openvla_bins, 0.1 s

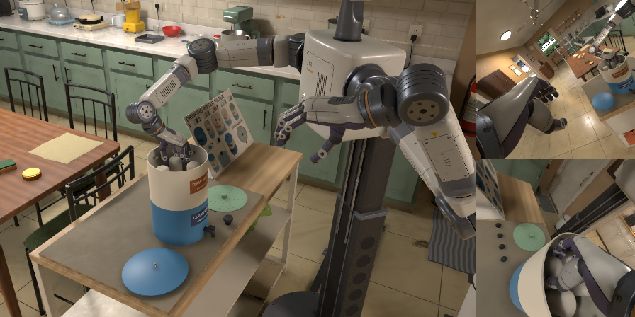R -216 5 1429, -3 87 49, 95 -13 28, 41, tips 15 17 124, 24 72 125, 6 73 125, -10 40 66, -21 39 59. L 114 -23 750, -40 70 59, 81 57 -13, 50, tips 15 -14 125, 21 -79 125, 4 -79 125, -13 -80 121, -27 -82 110. Base. Camera 1776, 3 -87 -49

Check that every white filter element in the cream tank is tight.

128 128 128 128 128 128 61 128 134 125 127 124 127 127 124 127 128 128 128 128 128 128 128 128 128 128 128 128 132 128 128 128 128 128 128 128 128 128 128 128 128 128 128 128 128 128 128
